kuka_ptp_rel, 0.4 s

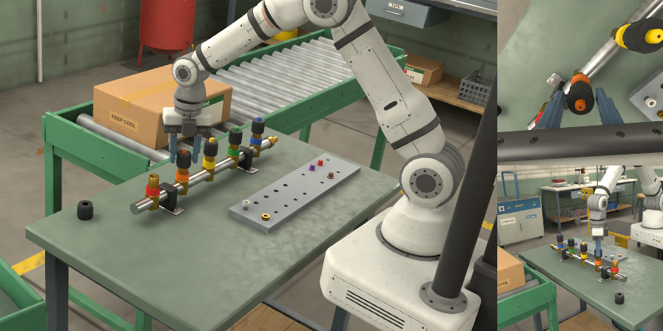R joints -13 37 95 0 48 -128, 615 133 119, 0 0 -100, -63 -78 0, 43. Torso joints 520. Base. Camera -378 1245 866, 52 -73 -45, -77 -63 12

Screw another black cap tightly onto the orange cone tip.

PTP_REL {A1 -0.01, A2 0.02, A3 -0.15, A4 -0.03, A5 0.22, A6 -0.46}
GRIP(20.2)
